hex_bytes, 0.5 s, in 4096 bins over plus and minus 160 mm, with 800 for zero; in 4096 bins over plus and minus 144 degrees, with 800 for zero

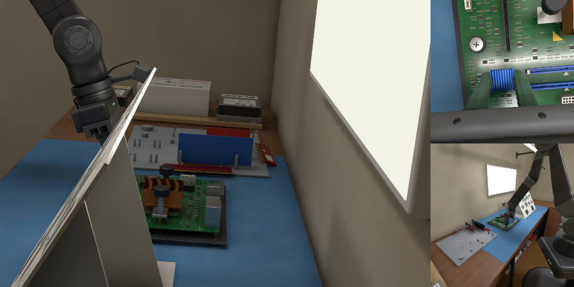R -136 363 1157, 34 94 0, -1 0 -100, 31. Base. Camera 1171, 2 26 97, 100 -7 0

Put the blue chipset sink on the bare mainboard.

7DA800865800800800D90800800800
